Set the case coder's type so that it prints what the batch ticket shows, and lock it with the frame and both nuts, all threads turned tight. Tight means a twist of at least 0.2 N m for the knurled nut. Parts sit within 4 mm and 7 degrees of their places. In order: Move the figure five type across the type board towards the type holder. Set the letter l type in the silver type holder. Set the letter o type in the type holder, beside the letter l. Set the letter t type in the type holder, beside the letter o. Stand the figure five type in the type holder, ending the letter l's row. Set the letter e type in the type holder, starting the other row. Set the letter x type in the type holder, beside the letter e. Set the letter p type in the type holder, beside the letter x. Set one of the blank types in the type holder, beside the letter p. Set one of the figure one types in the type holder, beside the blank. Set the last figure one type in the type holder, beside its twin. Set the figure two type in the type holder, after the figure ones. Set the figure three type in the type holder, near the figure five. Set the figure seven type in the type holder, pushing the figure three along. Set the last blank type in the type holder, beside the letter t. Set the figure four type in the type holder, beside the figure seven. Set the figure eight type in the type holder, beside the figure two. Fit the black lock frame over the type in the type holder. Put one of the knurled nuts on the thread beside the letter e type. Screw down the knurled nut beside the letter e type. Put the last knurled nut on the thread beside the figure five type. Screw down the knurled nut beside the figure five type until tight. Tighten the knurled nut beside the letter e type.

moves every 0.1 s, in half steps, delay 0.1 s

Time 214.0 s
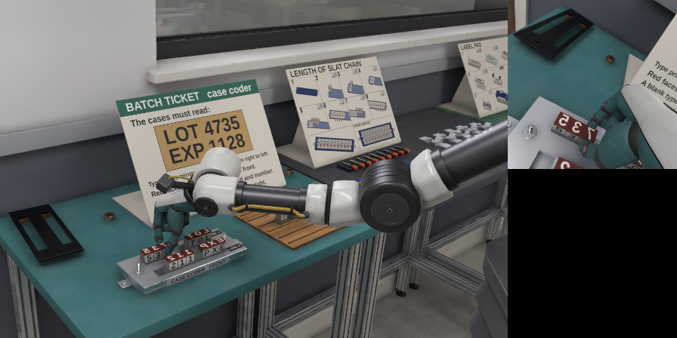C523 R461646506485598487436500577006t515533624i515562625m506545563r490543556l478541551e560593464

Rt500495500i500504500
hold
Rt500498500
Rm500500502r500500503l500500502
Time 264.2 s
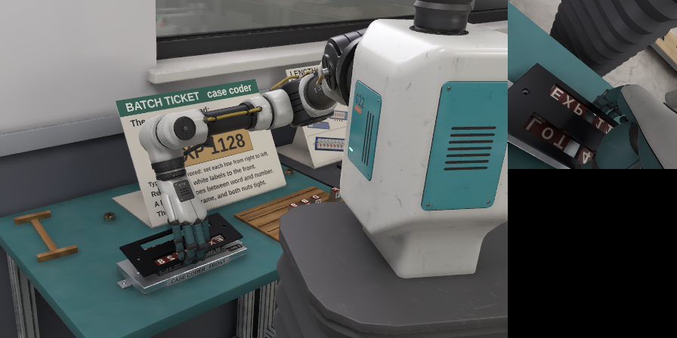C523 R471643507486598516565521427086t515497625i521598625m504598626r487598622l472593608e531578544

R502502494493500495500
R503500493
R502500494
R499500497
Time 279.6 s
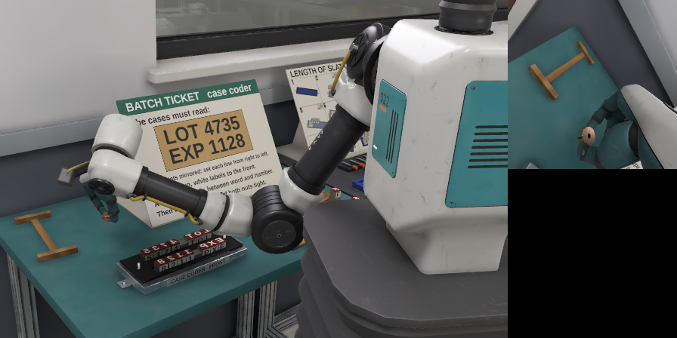C523 R440629512518597518429500570011t515528624i515564626m507544565r490542558l478541553e526614485

B437489474
B438489474
B442489476
B447490478
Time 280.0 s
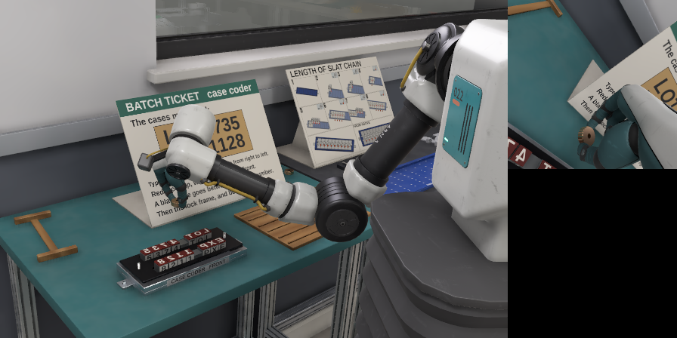C523 R472629529519597517434500575011t515528624i515564626m507544565r490542558l478541553e554614495

B457492482
B468494487
B481496492
hold
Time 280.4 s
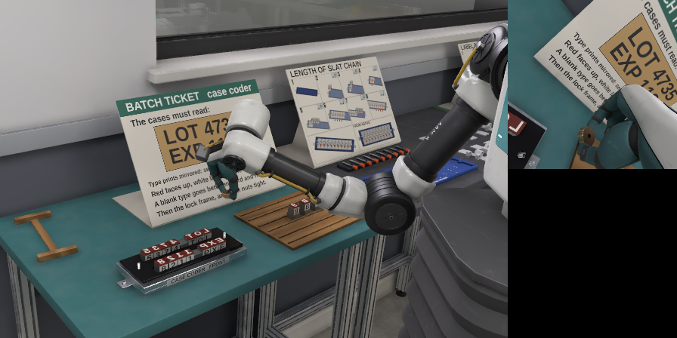C523 R494629539519597516438500578011t515528624i515564626m507544565r490542558l478541553e571614501

hold
hold
hold
hold
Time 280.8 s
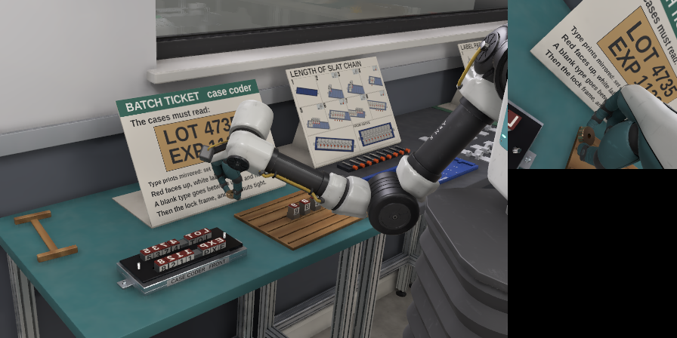C523 R492629539520597516438500578011t515528624i515564626m507544565r490542558l478541553e571614501

hold
hold
hold
hold
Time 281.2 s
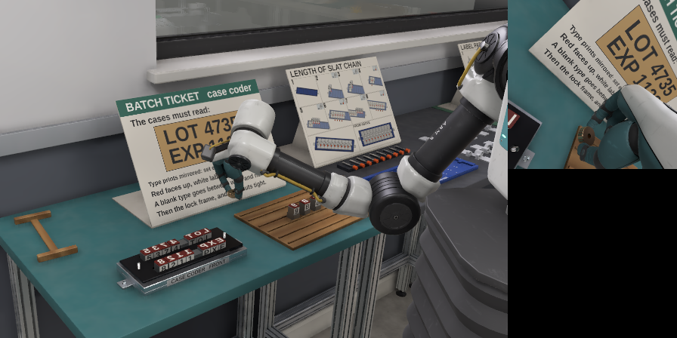C523 R493629540520597516438500578011t515528624i515564626m507544565r490542558l478541553e571614501

R497504481
R496514464500498500500
R492522447500496500500
R491528438500496500500
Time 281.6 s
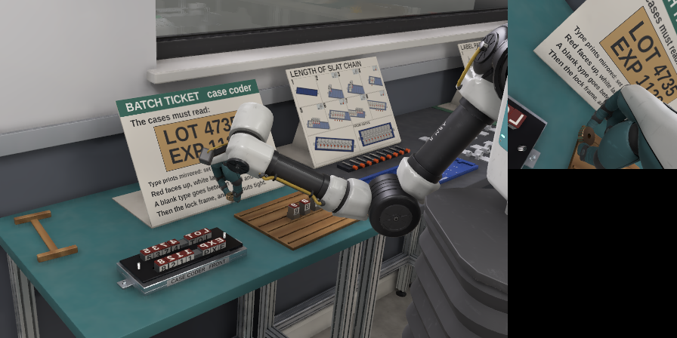C523 R492631535520597516437500578011t515528624i515564626m507544565r490542558l478541553e571614496

R491530438500496500500
R492530447500496500500
R494528463
R497526475500498500500
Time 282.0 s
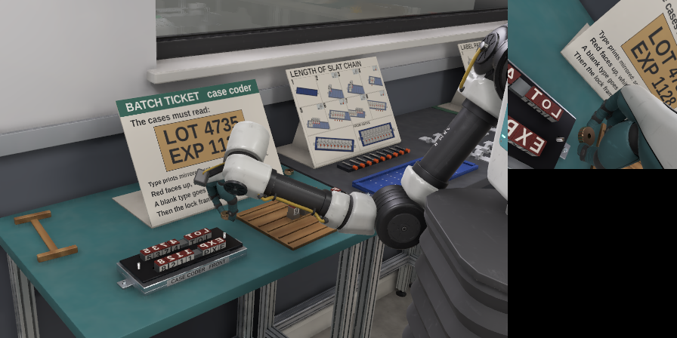C523 R490637525520597517435500576011t515528624i515564626m507544565r490542558l478541553e572615487

R499516487
hold
hold
hold
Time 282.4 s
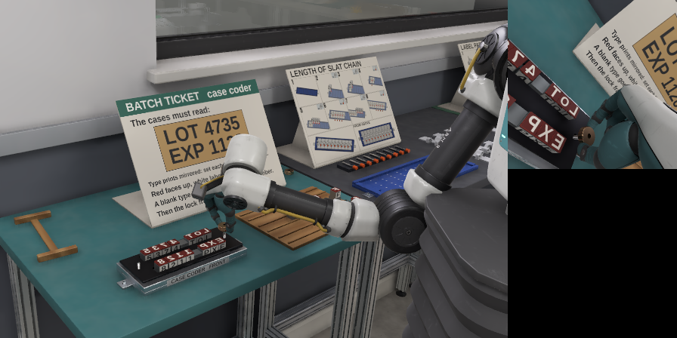C523 R490641523520597517435500576011t515528624i515564626m507544565r490542558l478541553e572615486

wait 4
R502498501
R500502500
R500508500500498500500
R500508500
R502508501
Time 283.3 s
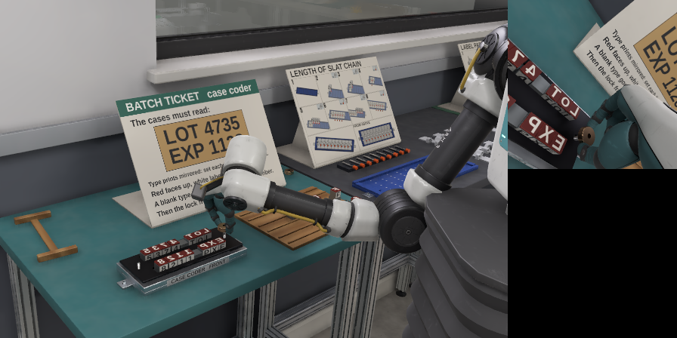C523 R489642523520597517434500575011t515528624i515564626m507544565r490542558l478541553e573615486

R501506498
R502508496t501507498i500495499
R503510497t502508498i501493498
R503510497t502509498i501491498m500501499l500501499
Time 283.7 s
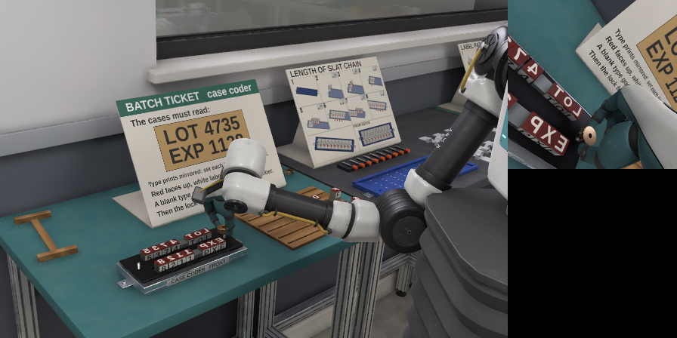C523 R489643523519597517434500575011t515529624i515565626m507544565r490542558l478541553e573616486

R501496498t502510497i501489497r500501499
Rt502511497m500501499l500501499
Rt501512497m500500499r500501499
Ri502489497
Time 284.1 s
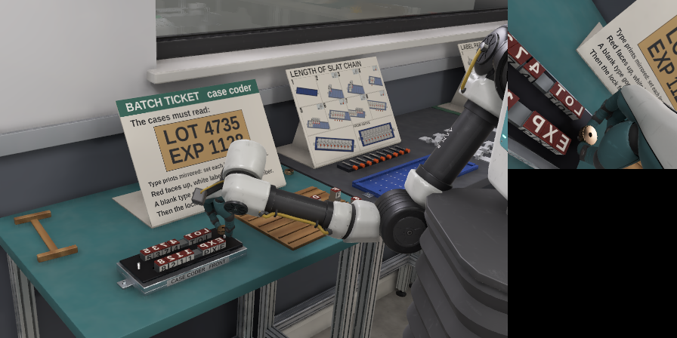C523 R489643523520597517434500575011t516529624i515564625m507545564r490543557l478542552e573616487

Rr500500499l501500499
hold
Rt500508498i501493498l500500499
R503500499t500506499i501494499l500500501
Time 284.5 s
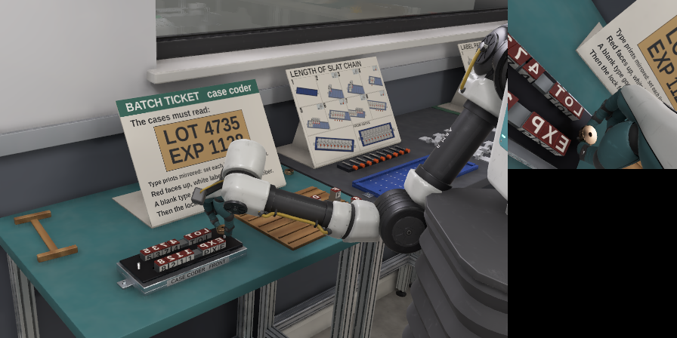C523 R489643523520597517434500575011t516529624i515564625m507545563r490543556l478542551e573616486

R503502499m500500501r500500501
R503504497l501499501
R503506497t500508498i501492498
Rt500509497i501491497
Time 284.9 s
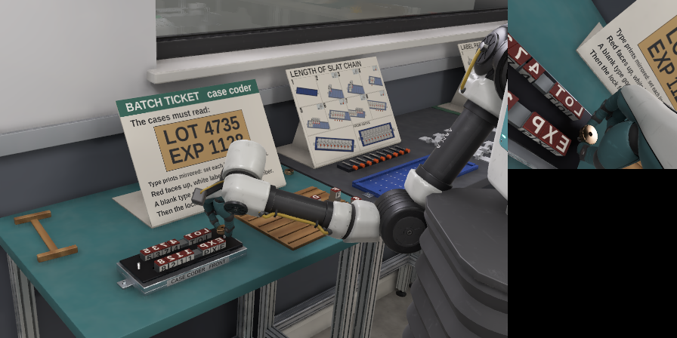C523 R489644523519597517434500575011t516529624i516565626m507545564r490543557l478541552e573616486

R503504499t500510497i501489496l500501500
Rt501508498i501492498m500500499r500500499l500501499
Rt500502500i500497500
Rt500503500i500498500
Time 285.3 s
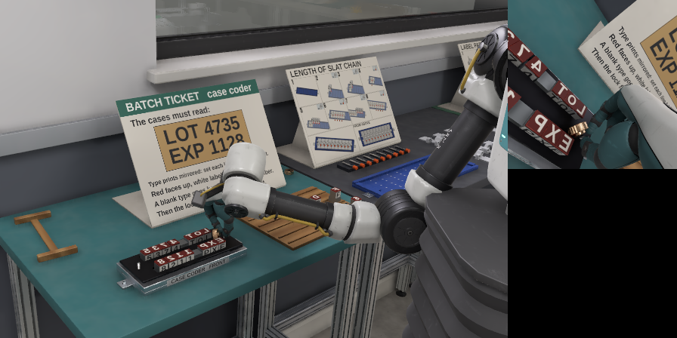C523 R489645523520597517434500575000t516536622i516556623m507545563r490543556l478542551e573616486

Rt500504499i501496499
Rt500505498i501496498
Rt500504499i500498499
Rt500502499i500501500m499500501l500500501
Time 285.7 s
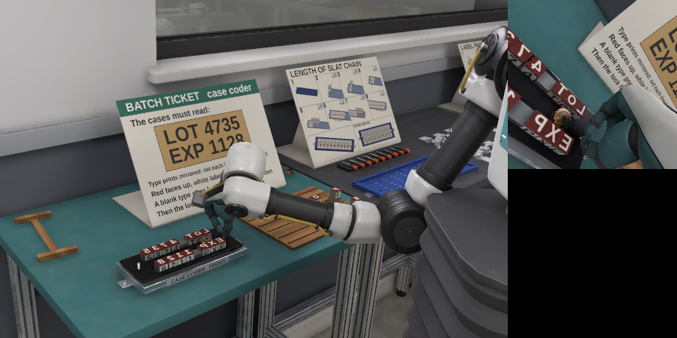C523 R489645523520597517434500575000t516537622i517552622m507545563r490543556l478542551e573616486

Rt500496501i499507502m499500502r500499504l501499503
Rt499489502i498514503m500499507l501497505
Rt499487502i498516503m500497508r500498505l501498507
Rm500499508r500499503
hold
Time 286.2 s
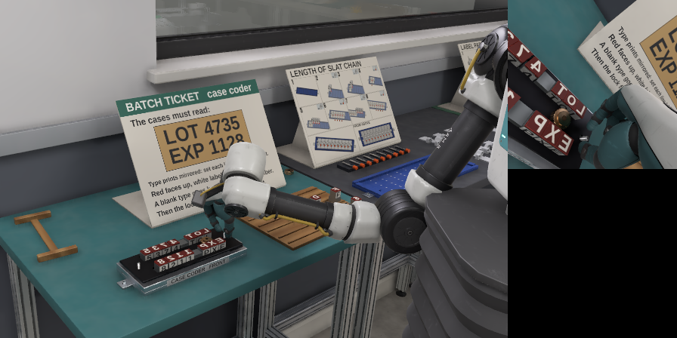C523 R489645523520597517434500575014t515526624i515567625m506542571r490541561l479539557e573616487

Ri500501500r500500502l500500502
Rm500501501
R503496499498500506500r500500502
R505494498489500517500r500500502
